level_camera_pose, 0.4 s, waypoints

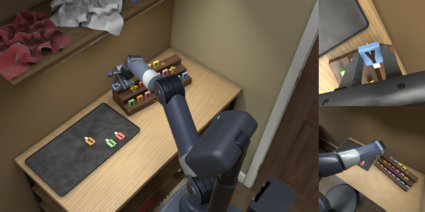R -160 1285 1277, -40 88 25, -53 -45 72, 31. Base. Camera 1461, 3 74 67, 100 -4 0
R460821569460588525447455572031 B500500500

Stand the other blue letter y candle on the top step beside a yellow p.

R482814587446575537497454589028
